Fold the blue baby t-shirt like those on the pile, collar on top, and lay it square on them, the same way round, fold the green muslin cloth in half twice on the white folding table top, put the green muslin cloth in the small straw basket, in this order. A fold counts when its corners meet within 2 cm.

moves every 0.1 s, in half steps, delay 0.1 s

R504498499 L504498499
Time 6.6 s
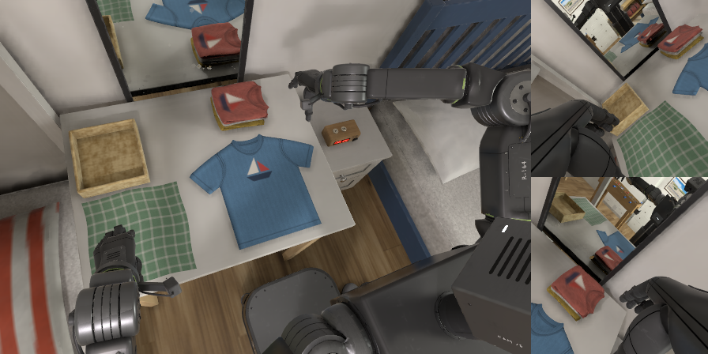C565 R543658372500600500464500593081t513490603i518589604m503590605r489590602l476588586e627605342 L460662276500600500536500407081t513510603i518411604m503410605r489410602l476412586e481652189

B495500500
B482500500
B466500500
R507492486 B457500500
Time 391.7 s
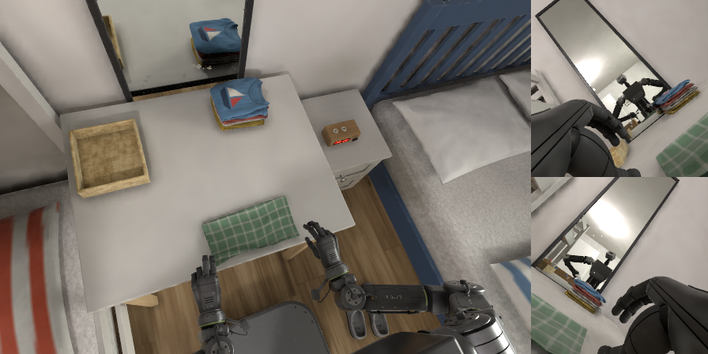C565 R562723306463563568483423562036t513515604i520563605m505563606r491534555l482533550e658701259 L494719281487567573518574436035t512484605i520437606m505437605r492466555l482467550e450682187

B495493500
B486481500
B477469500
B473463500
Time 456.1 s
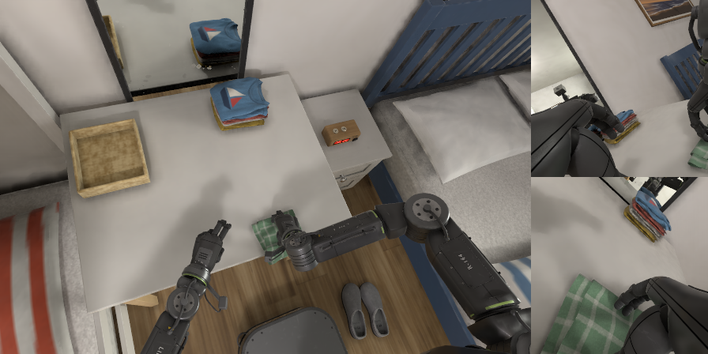C565 R542735309500600499485501599057t513504604i520574606m506574605r491534555l482532550e616666303 L502709297533578553487559420057t513496605i520426605m505426605r492466556l482467550e464666188

R503496497i499500500e489476505 L505500497
R503488497e487466507 L507500496502496500500
R503474497500500500500e492454510 L513504495504494499500
R504464499502496502500e500458510 L519504492506492499500
R506466499506488507500i501500500 L520506489506492499500
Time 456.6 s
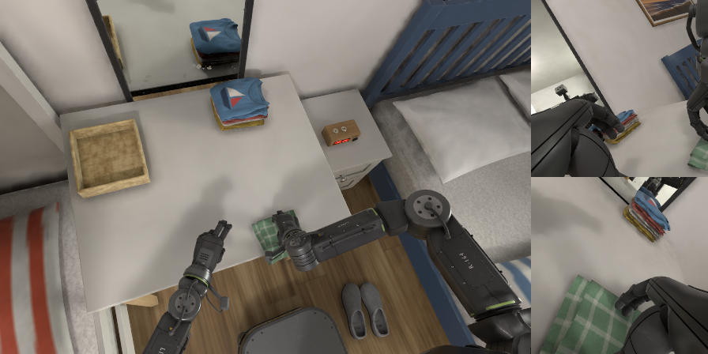C565 R542733309500600499485501599057t513504604i519574606m505574606r491534555l482532550e615661304 L503709297532578554489559420057t513496605i520426605m505426605r492466556l482467550e464667187

R508472498509482512500m500500499 L520506487504492499500
R510482498512476516500 L518504488504492499500
R512486499514474517500 L516504488504492499500
R514488499514472517500 L518504488504492499500
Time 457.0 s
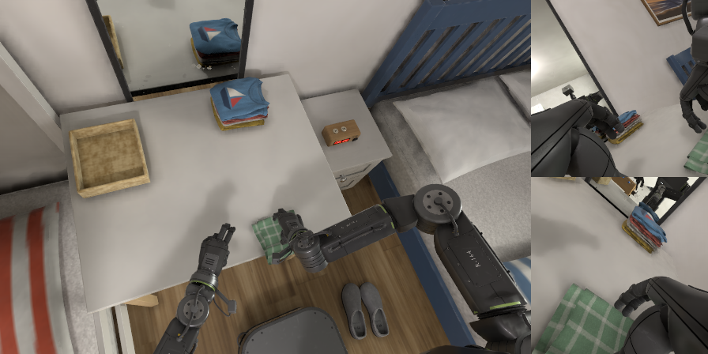C565 R543728309495600503476495597057t513504604i520574606m505574605r491534555l482532550e619657306 L505710295530576557493562422057t513496605i520426605m505426605r492466556l482467550e465670185

R514486497514474517500 L520506487504492499500
R518486498517474519500 L526506488506492499500
R522484499517474519500e550494505 L528508488507492496500
R529484500517474519500e559490505 L532508487509492496500
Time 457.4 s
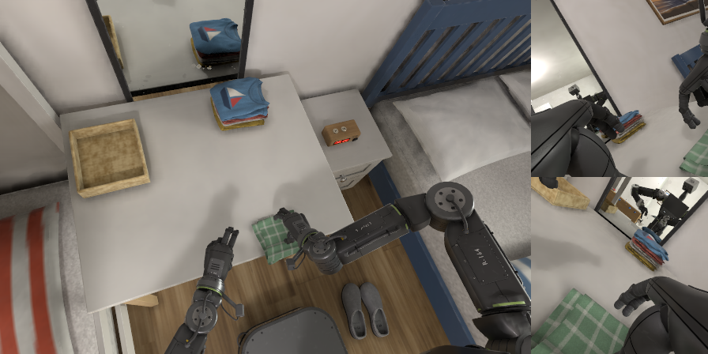C565 R545726309484598510463484591057t513504604i520574606m505574605r491534555l482532550e626656307 L508711293528575560497563423057t513496605i520426605m505426605r492466556l482467550e467674183

R531482499515476519500 L534508486509492496500
R533484499515476521500 L536510486511490495500
R534484498515478521500 L538510485511490495500
R536486496517478523500 L542510484513490495500
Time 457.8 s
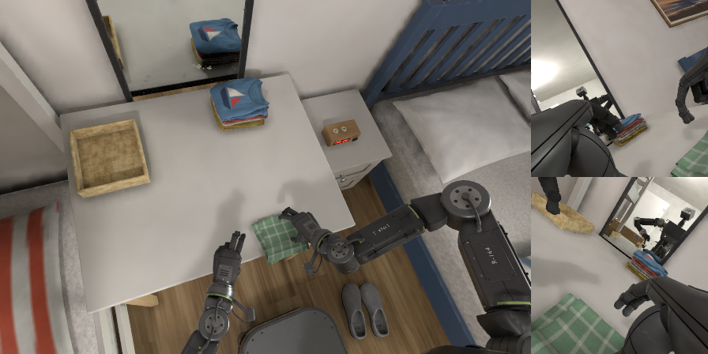C565 R549723310471594516452471583057t513504604i520574606m505574605r491534555l482532550e636655308 L513712292527571566502568426057t513496605i520426605m505426605r492466556l482467550e471680180

R538488494519482522500 L544512484513490495500
R535492490522486524500 L546514486514488497500
R532498487524492525500e549536483 L545514484512486499500
R530502477524498525500 L547516483513486501500
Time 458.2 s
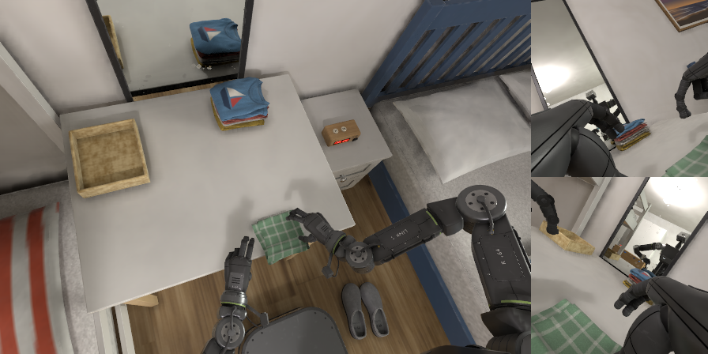C565 R554721309457588522448456573057t513504604i520574606m505574605r491534555l482532550e648658306 L520714290524565572508573432057t513496605i520426605m505426605r492466556l482467550e480690176

R528506469524502525500e533560474 L549516483513486501500e563552480
R528508461524506525500e535574465 L549520483513486503500e567552481
R529510456525506527500e533582458 L550520485513486503500
R529510455526508525500e530584452 L548522485513486503500
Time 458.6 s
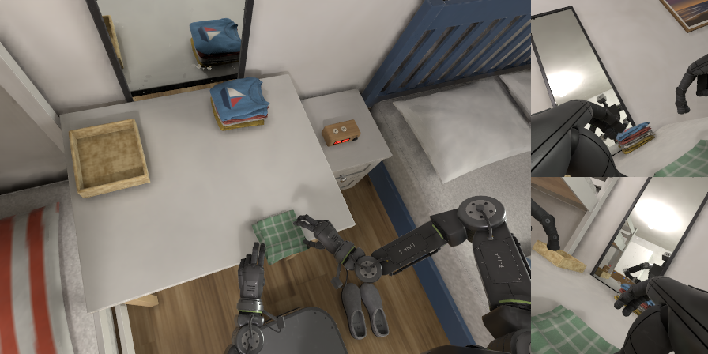C565 R558721306446578531454442567057t513504604i520574606m505574605r491534555l482532550e655667302 L527717288519560578513577437057t513496605i520426605m505426605r492466556l482467550e490699172

R526512453526510525500e523584448 L546524486515488503500
R521514458528512522500e514582445 L541528489515490503500
R518518463527514521500e506580445 L537532490515492505500
R511528469528516516500e498582439 L533538492515494505500
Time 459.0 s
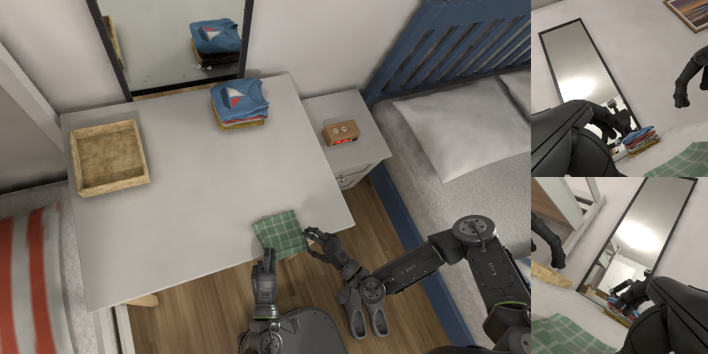C565 R562722299438565544466427559057t513504604i520574606m505574605r491534555l482532550e659681294 L534720286511554583516582445057t513496605i520426605m505426605r492466556l482467550e501706170

R506538472528518514500e496588429 L530542495515494505500
R499544478525518511500e493584422 L524542497515498505500
R498546482521516510500e491576424 L518540498513498503500
R497538488516514507500e490558437 L512534497509500504500
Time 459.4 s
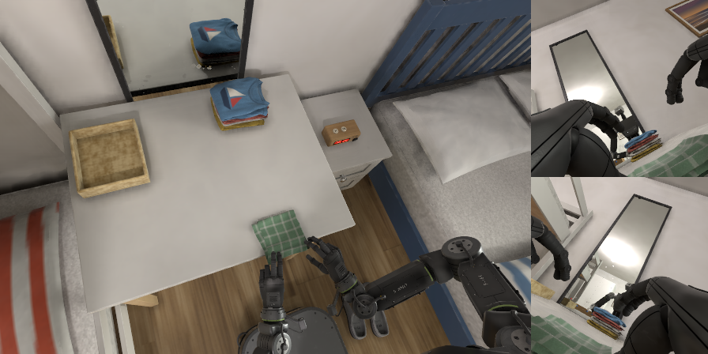C565 R564727294437549561480414548057t513504604i520574606m505574605r491534555l482532550e659695283 L540728285506545589516588454057t513496605i520426605m505426605r492466556l482467550e505709172

R498530490511510504500e491542451 L510526498507500503500
R499518494507506503500
hold
hold
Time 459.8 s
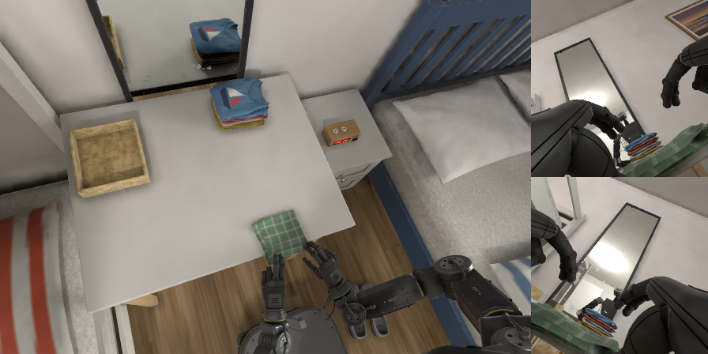C565 R563733293440542568485410542057t513504604i520574606m505574605r491534555l482532550e658703274 L542732285505541591514590459057t513496605i520426605m505426605r492466556l482467550e506710175

hold
L500500498
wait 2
R500502500e502504491 L500504500
R500504502e503508487 L498506500
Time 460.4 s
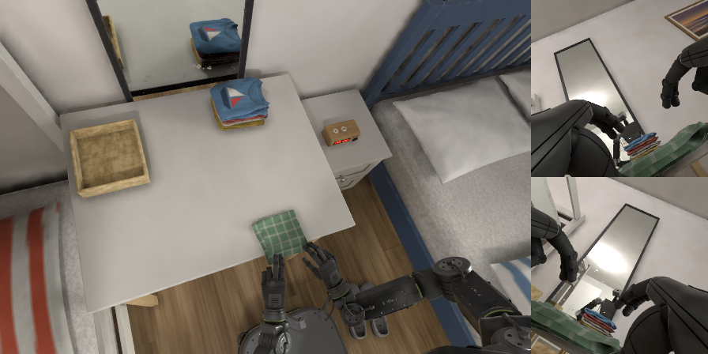C565 R563733293440541569486410542057t513504604i520574606m505574605r491534555l482532550e657703274 L542733285505541591514590459057t513496605i520426605m505426605r492466556l482467550e506710175

R498508502e504510483 L498510502
R499512504e500510484 L497514505
R497514507e499510486 L495518507
R496514511e497510486 L494518510
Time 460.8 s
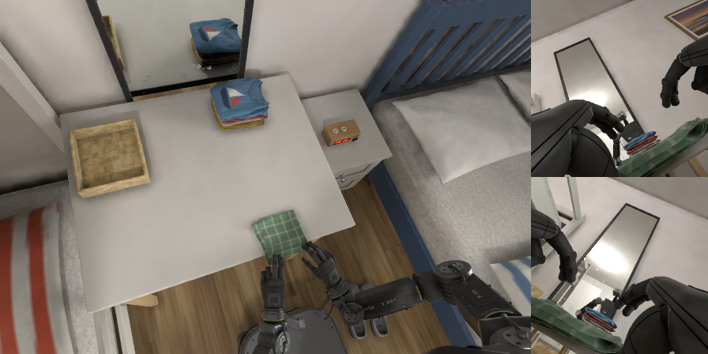C565 R563734294440541569486410542057t513504604i520574606m505574605r491534555l482532550e658704271 L541734285505541591514590459057t513496605i520426605m505426605r492466556l482467550e506711176

R493512514e495508489 L493514514
R492508518e496506491 L494508518
R492506518e496506491 L492506520
R494504520e498506492 L493504522
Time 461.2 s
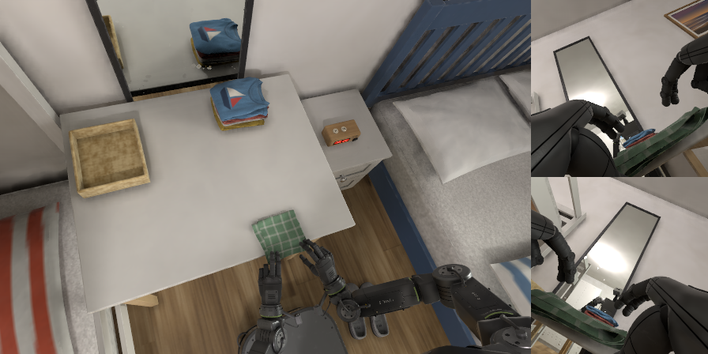C565 R562737296440541569486410542057t513504604i520574606m505574605r491534555l482532550e657706269 L540737288505541591514590459057t513496605i520426605m505426605r492466556l482467550e506711179

R494502520e498506492 L493502522
R494498520e499504494 L493498522
R492494520e499504494 L492494520
R495488515e503502493 L493488516
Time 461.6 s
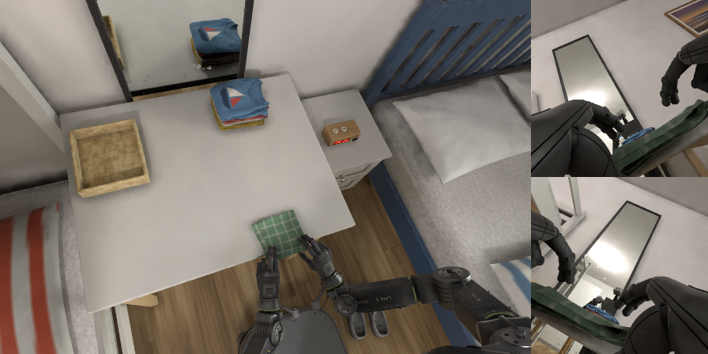C565 R560737300440541569486410542057t513504604i520574606m505574605r491534555l482532550e657707268 L539738292505541591514590459057t513496605i520426605m505426605r492466556l482467550e506712182

R496482509e506502492 L496482509
R499476504e511500493 L499476504
R500474500 L500474500
R502472500 L500472498
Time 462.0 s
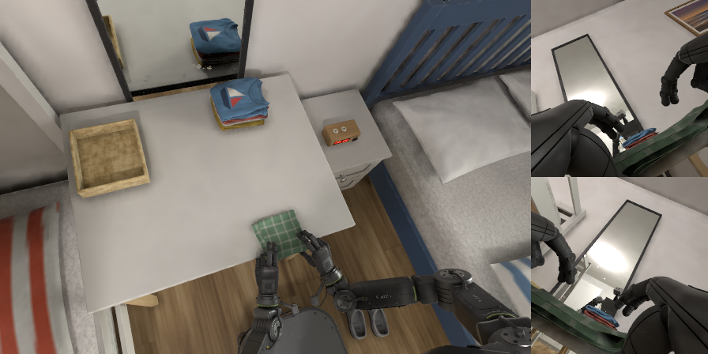C565 R560735302440542569486410542057t513504604i520574606m505574605r491534555l482532550e658707267 L538735294505541591514590459057t513496605i520426605m505426605r492466556l482467550e506712183

R502472498 L502472498
R500472498 L500472498
R500474498 L500474500
R500476500 L500476500
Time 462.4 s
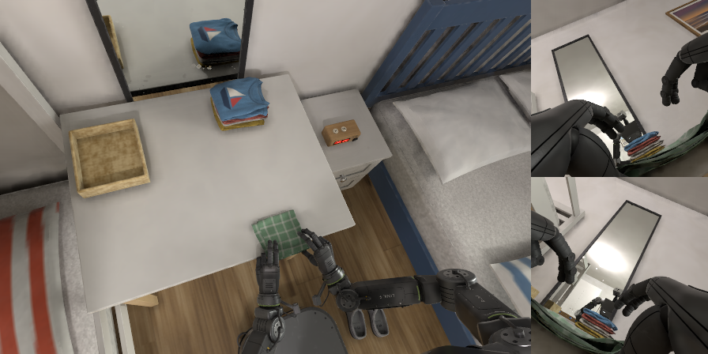C565 R560731302440542569486410542057t513504604i520574606m505574605r491534555l482532550e660707267 L538731294505541591514590458057t513496605i520426605m505426605r492466556l482467550e505712181

R500480502 L500480502
R499484504 L499484504
R499490504 L499490504
R499494504 L499494504
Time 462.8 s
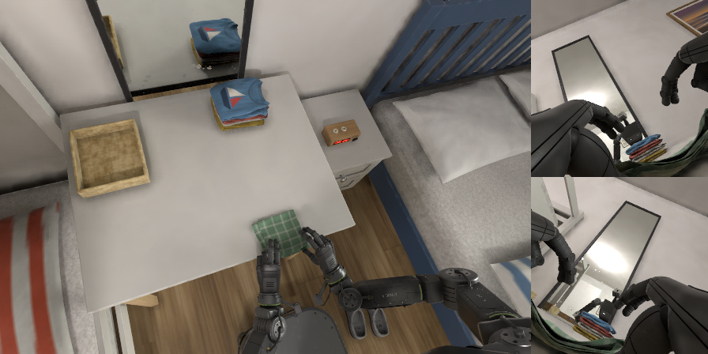C565 R559727302440542569486410542057t513504604i520574606m505574605r491534555l482532550e660706268 L537727294505541591514590458057t513496605i520426605m505426605r492466556l482467550e505711181

hold
hold
hold
R500502498t500503500i500498500m500497500 L500500498t500499500i500504501m500503500
R502504498t500506500i500496500m500495500 L500502498500498498500t500497500i500506501m500505500
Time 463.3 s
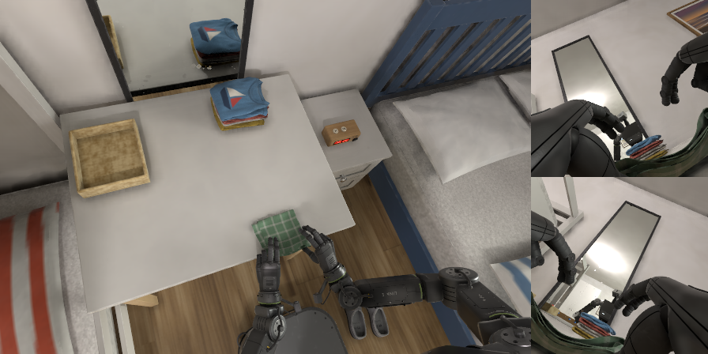C565 R559726303440541569486410542057t513504604i520574606m505574605r491534555l482532550e660706268 L537727295505541591514590459057t513496605i520426605m505426605r492466556l482467550e505711181

R501504496502500500500i500496500 L501506496i500505500
R501506496t500505500i500496500m500495500 L501506496t500497500i500504500m500505500
R501506496t500505500i500496500m500495500 L503506495t499497500i500504500m500505500
R501506496i500495500 L501506496i500505500m500505500
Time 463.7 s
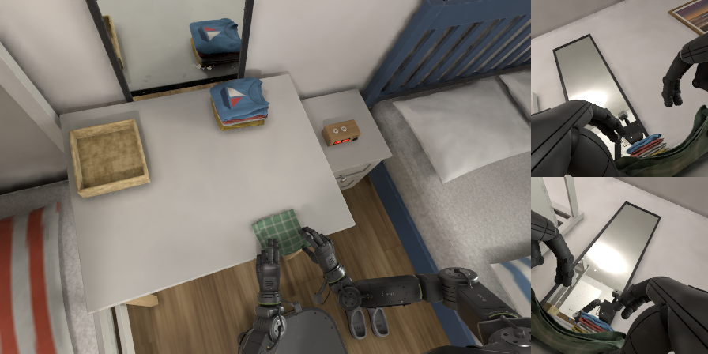C565 R559727303440541569486410541048t513509604i520571606m505569605r491534555l482532550e660706268 L537727295504541591515590459050t513493605i520432606m505430605r492466556l482467550e506712181

R503506495t500504500i500495500m500496500 L501506496t500497500i500505500m500505500
R503506495t500504500i500495500m500496500 L501506496t500497500i500506500m500506500
Rt500504500i500494500m500496500 L501504496t500496500i500506500m500505500
R501504496t500504500i500494500m500496500 L501504496t500496500i500506500m500506500
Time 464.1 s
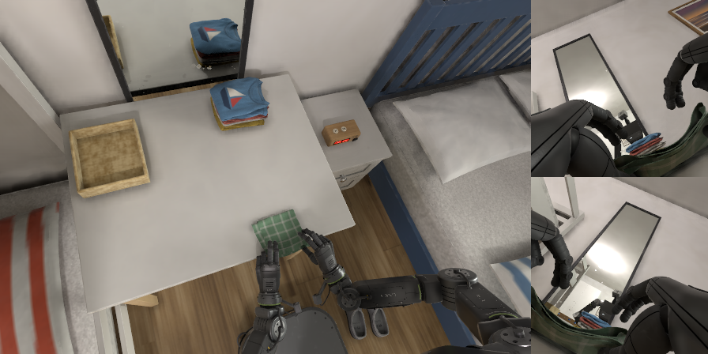C565 R559728302440541569486410541037t513514604i520564606m505563605r491534555l482532550e660706267 L537729294504541591515590458040t513490605i520438606m505437606r492466556l482467550e505712181

R501506496t500504500i500494500m500496500 L501506496t500496500i500506500m500506500
R501506496t500504500i500494500m500496500 L501506496t500495500i500506500m500506500
R501506496t500504500i500494500m500496500 L503506495t500494500i500506500m500506500
R501506496t500504500i500494500m500496500 L503506495t500494500i500506500m500506500
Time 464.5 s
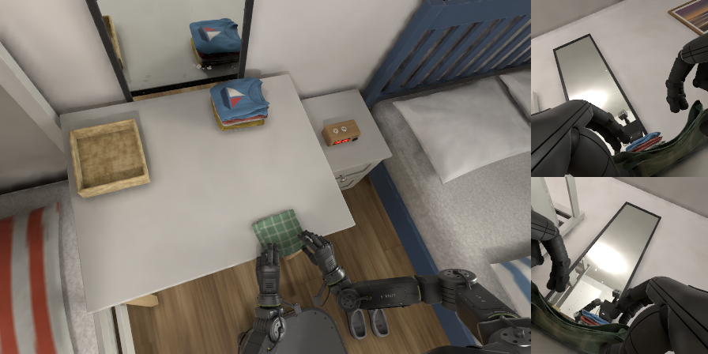C565 R560730302440541569486410541026t513519604i520557606m505559605r491534555l482532550e660706267 L537730294504541591515590459028t513485605i520445606m505445606r492466556l482467550e505712181

R501506496t499504500i500494500m500496500 L503506495t500493500i500506500m500506500
R501504496t499504500i500494500m500496500 L502506498t500493500i500507500m500506500
R501504496t500504500i500494500m500496500 L502504498t500493500i500507500m500506500
R502504498t500505500i500493499m500496500 L501504496t500493500i500507499m500506500
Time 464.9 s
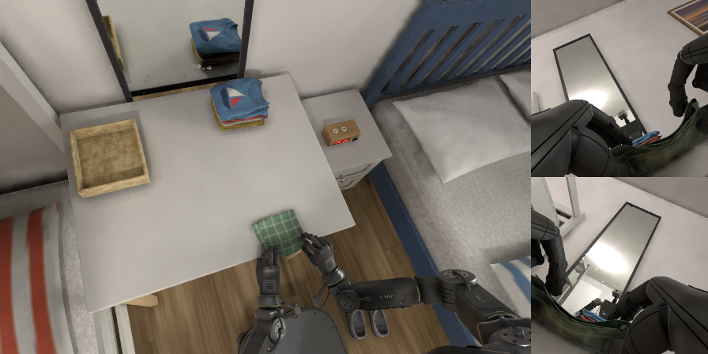C565 R560731302440541569486410541016t512523605i520550606m505554605r491534555l482532550e659707266 L538731293504541591515590458013t513478605i520453606m505452606r492466556l482467550e505712181

R502506498t500505500i500493499m500496500 L501504496t500493499i500507498m500506499
R502506498t500505500i500494499m500496500 L501506496t500493499m500506499
Rt500505500i499495499m500496500 Lt500494500i500503499m500505500
Rt500505500m500496500 Lt500493499
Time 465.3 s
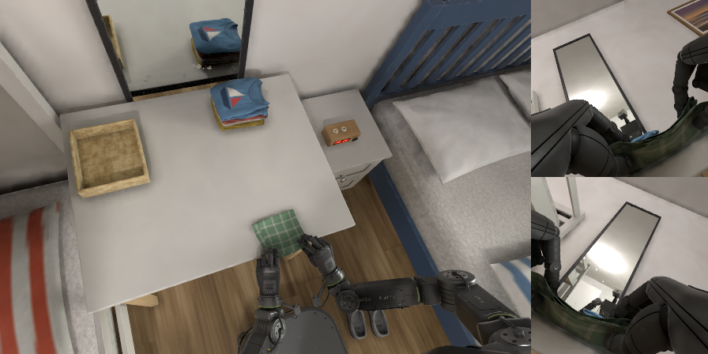C565 R560732301440541569486410541004t513529605i521542605m505549605r491534555l482532550e659707266 L538732293504541591515590458000t513472605i521460605m505458606r492466556l482467550e505712181

R502500498t500505500i499497499m500495500 Li499502499m500503498
Rt500507499m500495500 Lt501486496i497507498m499508496r500500498l500499498
R502498498t500508499m500495500 Lt501480493i496509496m499510494l501500498
Rt500507499m500494499 Lr500500497
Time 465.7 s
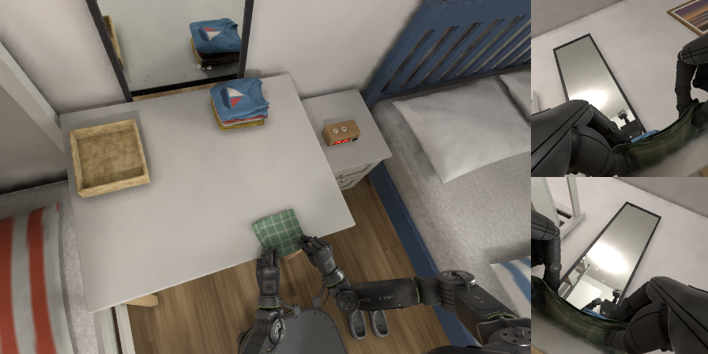C565 R560732301440541569486410541000t512531605i520541605m505544606r491534555l482532550e659707266 L538732293504541591515590459000t513471606i521459605m505459606r492466555l482467550e505712181

Rt501505499i499498500m500497499 Lm500510494l501500498
Rt502512496i498496498m500495497 Lr500500498
Rt502518494i497493498m499492496r500500498l501500498 Lm501507496r500500498l501500498
Rt503522492i497492497m499490495 Lr500500498l500500498
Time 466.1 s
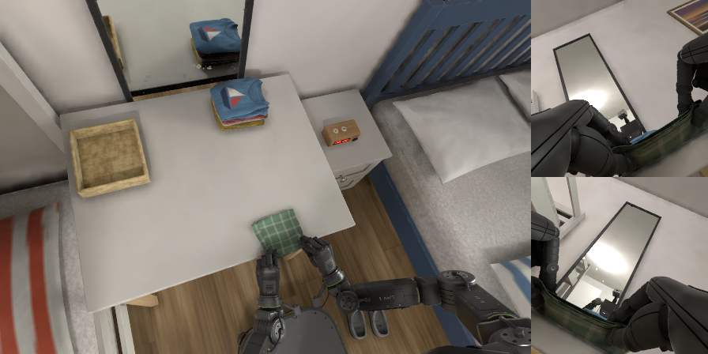C565 R560732301440541569486410541000t512531606i521541605m505543607r491534555l482532550e659707266 L538732293504541591515590458000t513471606i520461605m503462605r492466553l483467548e506712181

Rr500500498 Lr500500498
Rr500500498l501500498 Lr500500498l500500498
Rr500500498 Lr500500498
Rr500500498l500500498 Lr500499498l500499498
R500496500r500500498l500500498 L500496498
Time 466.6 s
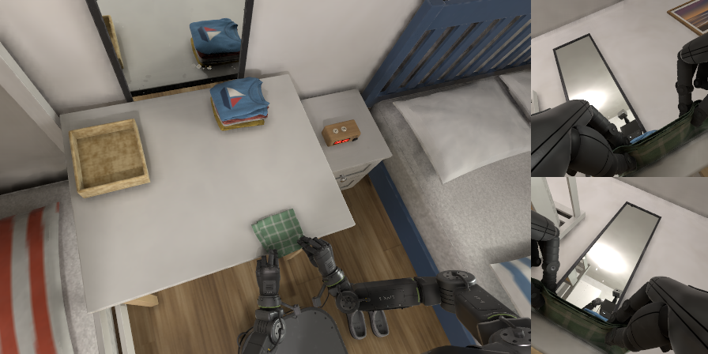C565 R560732301440541569486410541000t512532606i520541605m506543606r492534552l483533547e659707266 L538732293504541591515590458000t513471606i521461605m506462605r492467549l482467545e506712181

R500490500r500500498 L500488500
R500480502r500500498l500500498 L500480502r500499499l500499499
R499470504r500501498l500501498 L499470504
R498460509 L498460509
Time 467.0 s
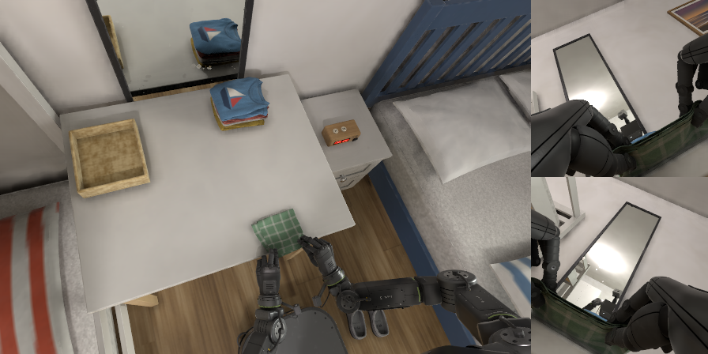C565 R560730301440541569485410541000t512532606i520541605m506543606r492534549l482533545e660707266 L538730293504541591515590458000t513471606i521461605m506462605r492465548l482466543e505712181

R495450513500500500500 L495450513r499499499
R492446520496500499500r500501499l500501499 L492446520498500500500e511504495
R491444525494500499500e506482525 L491444525494500499500
R490446529489500498500r500501499 L488446529489500498500
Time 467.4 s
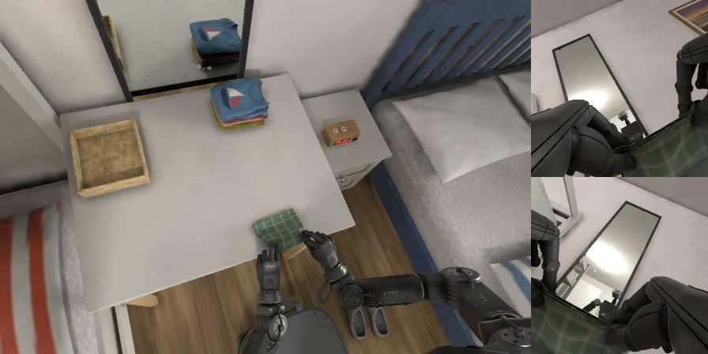C565 R559722304441542568485411542000t512532606i520541605m506543606r492535548l482534543e661705268 L537723296504542591515589458000t513471606i521461605m506462605r491464547l482465543e506712180

R489446533487500497500l500501500 L489446533487502497500
R488448536487500495500r500501499 L488446536487502495500
R486450536487500495500 L488446536488502494500
R486450536487498497500 L486448538489500496500
